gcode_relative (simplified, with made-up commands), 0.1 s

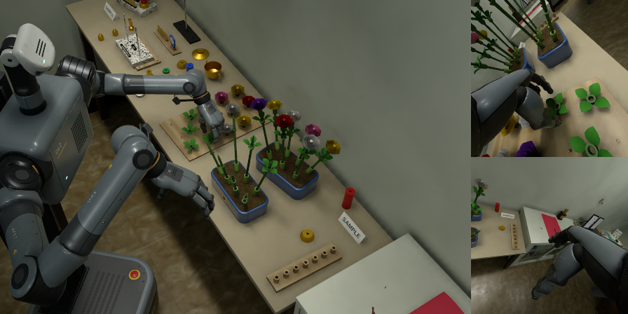R 500 -176 1260, 0 0 -100, 100 0 0, 96, tips 17 -13 122, 29 106 123, 6 107 125, -18 107 121. L 409 455 809, -1 0 -100, -82 57 1, 33, tips 16 -13 124, 27 -80 125, 6 -44 75, -13 -40 67. Base. Camera 758 -931 2333, -12 64 -76, 98 19 1

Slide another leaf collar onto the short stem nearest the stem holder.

T2 G91 G1 X0.1 Y0.2 Z-6.6 A0.0 B0.0 C0.0 S33.0
